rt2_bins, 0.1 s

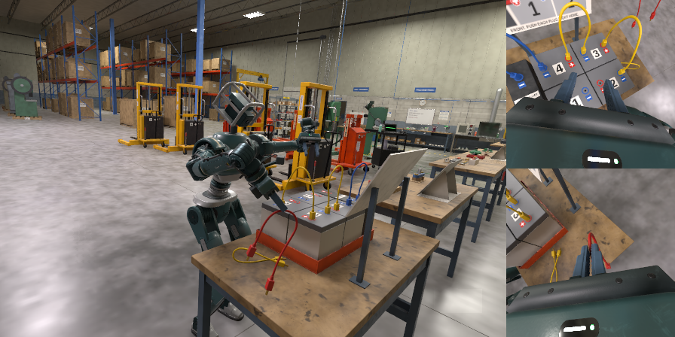R 606 -472 365, 46 48 -75, 72 -69 0, 6. L 437 143 447, 46 -54 -70, -77 -64 0, 50. Base. Camera 981 -1222 665, -54 81 -22, 82 56 7

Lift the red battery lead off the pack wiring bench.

0 128 120 129 128 128 120 255 128 128 128 128 128 128 139 128 128 128
